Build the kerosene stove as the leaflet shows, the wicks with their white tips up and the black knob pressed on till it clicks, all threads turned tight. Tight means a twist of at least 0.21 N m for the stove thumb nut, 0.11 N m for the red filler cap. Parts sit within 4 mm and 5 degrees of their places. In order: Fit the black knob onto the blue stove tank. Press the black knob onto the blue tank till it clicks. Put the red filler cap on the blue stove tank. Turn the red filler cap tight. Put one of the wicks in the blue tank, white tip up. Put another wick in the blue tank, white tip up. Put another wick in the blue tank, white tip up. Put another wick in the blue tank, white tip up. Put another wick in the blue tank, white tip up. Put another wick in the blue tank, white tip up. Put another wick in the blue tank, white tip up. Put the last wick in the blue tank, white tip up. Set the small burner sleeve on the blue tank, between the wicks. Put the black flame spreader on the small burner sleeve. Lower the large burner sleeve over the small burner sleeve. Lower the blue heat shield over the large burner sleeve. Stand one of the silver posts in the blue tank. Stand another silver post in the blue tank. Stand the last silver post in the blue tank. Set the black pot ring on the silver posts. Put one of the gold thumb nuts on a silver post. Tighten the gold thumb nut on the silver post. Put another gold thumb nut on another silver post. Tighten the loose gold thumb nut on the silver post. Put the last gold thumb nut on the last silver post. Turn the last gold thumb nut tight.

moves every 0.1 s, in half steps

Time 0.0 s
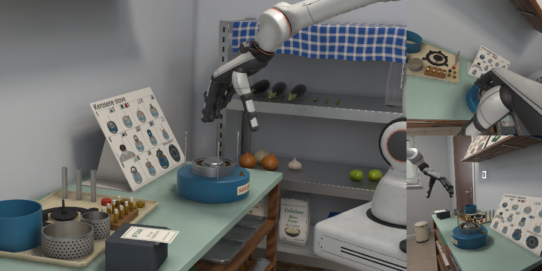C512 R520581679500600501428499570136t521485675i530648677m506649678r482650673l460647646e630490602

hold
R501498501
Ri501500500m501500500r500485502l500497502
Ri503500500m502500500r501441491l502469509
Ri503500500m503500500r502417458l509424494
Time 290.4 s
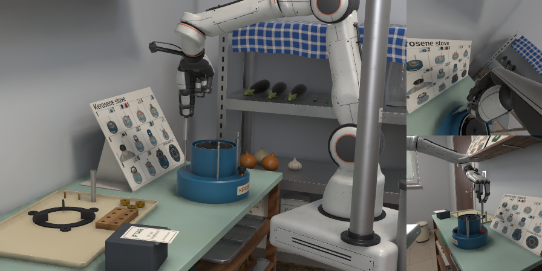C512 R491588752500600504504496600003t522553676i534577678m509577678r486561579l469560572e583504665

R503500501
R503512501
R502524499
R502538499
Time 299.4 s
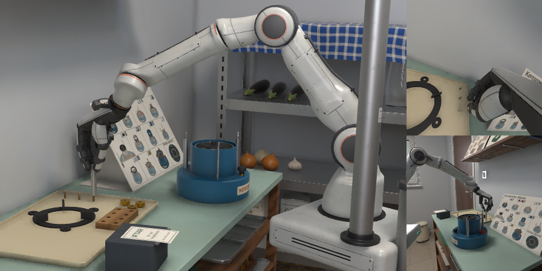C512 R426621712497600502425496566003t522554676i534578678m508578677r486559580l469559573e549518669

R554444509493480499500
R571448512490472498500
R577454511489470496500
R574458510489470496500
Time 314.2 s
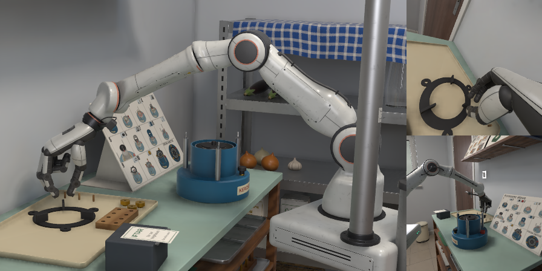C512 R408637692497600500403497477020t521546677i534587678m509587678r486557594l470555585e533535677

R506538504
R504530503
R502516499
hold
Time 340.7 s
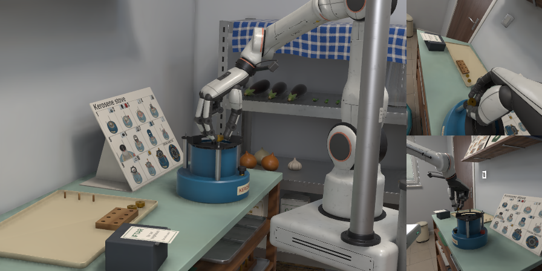C512 R516600720501600501405501469020t522547676i533588678m509588677r486561580l469559572e601501654

hold
hold
hold
R500500500
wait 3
R499502498
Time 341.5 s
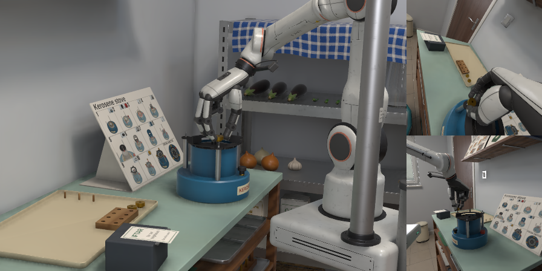C512 R516600720501600501405501470020t522547676i533588678m509588677r486561580l469559572e601501654

R501506497
R502508499
R503508501
R502508499
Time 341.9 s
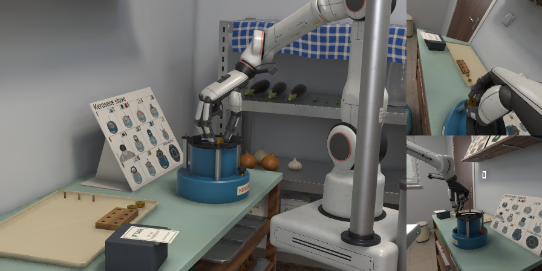C512 R516602720501600501405501470020t522547676i533588678m509588677r486561580l469559572e601501654

R502508499
R500508500
R501510502
R502508499
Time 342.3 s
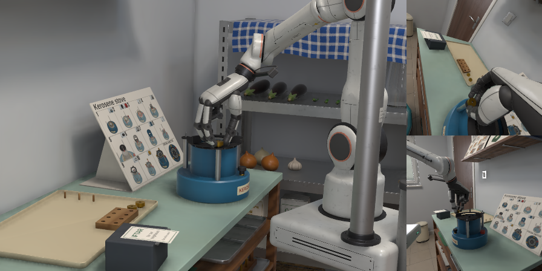C512 R516604720501600501405501469020t522547676i533588677m509587677r486561580l469559572e600501655

hold
R500498500
hold
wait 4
R500500500498500501500t500504499i500498499m500498499
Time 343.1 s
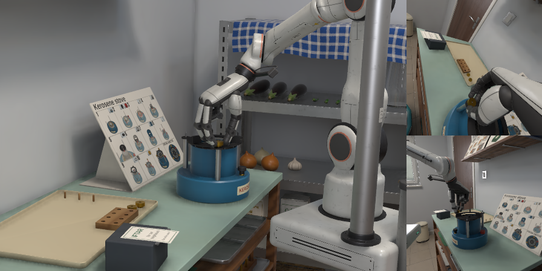C512 R516604720501600501405501469020t521546676i533588677m509587677r486561580l469559572e600501655

R499500498497500504500t500501500i500499500m500499500
Rt500499500i500501500m500501500
Rt500499500i500502500m500502500
Rt500499500i500503500m500503500
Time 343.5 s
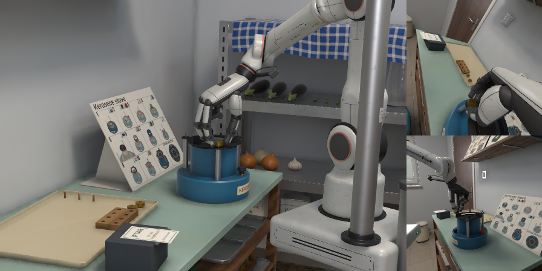C512 R516604719500600500405500470024t521543676i533589677m509588677r486561580l469559572e600501655

Ri500502500
hold
Rt500500499
hold
R495500494t501501499
R488500488
R489498483r501500500l499500500
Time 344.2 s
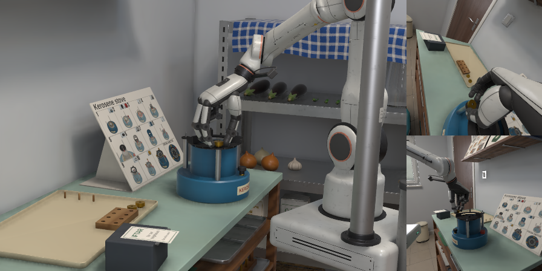C512 R514604718500600500405500469030t520539676i533590677m509590677r486561580l469559572e600501655

R495498480500500500500
R496500479t501508499
R494500483t501509499r499500500l501500500
R491498487t501510499
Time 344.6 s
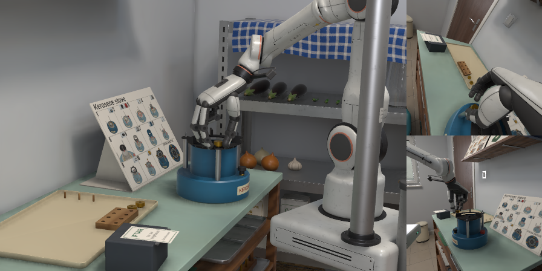C512 R514604714500600500405500469030t522539677i533590677m509590677r487561580l468559572e602501653

R488498488t500509498
R483498493t499508498
R480498496
R479498502t498504499
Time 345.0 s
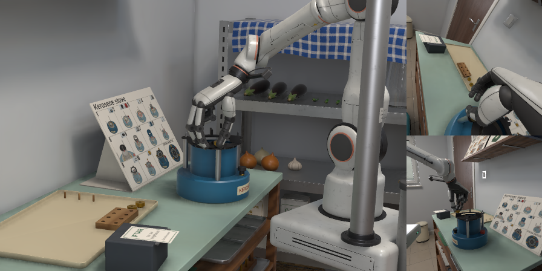C512 R510604712500600500405500469022t524547675i533590677m509590677r486561580l469559572e601501654

R480498505t497502500
R482500509t497499500
R487500513t497498500
R488498517t497496501
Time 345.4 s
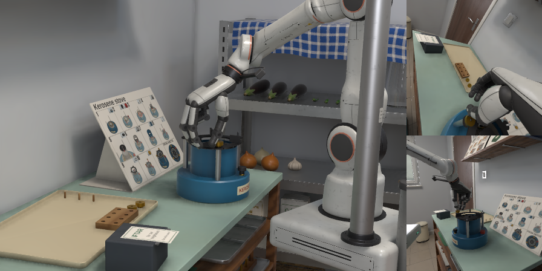C512 R506604714500600500405500469019t522550675i533590677m509590677r486561580l469559572e599501657

R494498519t497495501
R498500519t499495501
R504500521t499494501
R508500521t499493501
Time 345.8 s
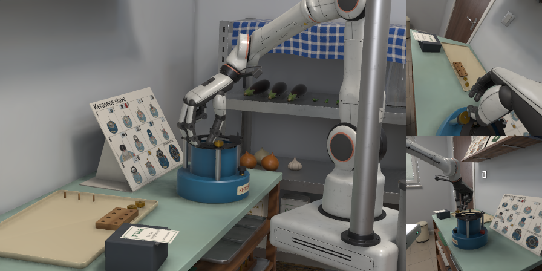C512 R505604718500600500405500469021t521548675i533590677m509590677r486561580l469559572e596502660

R512500519t499492502
R517500516t499491502
R520502513t500491502
R521502507t501492502
